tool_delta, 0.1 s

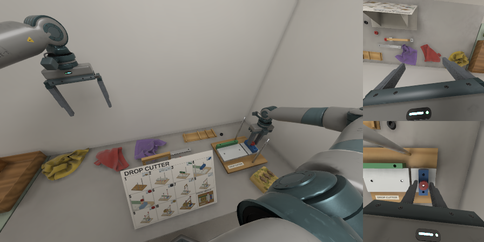R 497 663 548, 0 100 0, 99 0 12, 41. L -380 286 424, 0 100 0, -89 0 -46, 128. Base. Camera 1571, 0 65 76, 100 0 0

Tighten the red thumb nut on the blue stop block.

R499500500500500505480 L500500500 B500500500
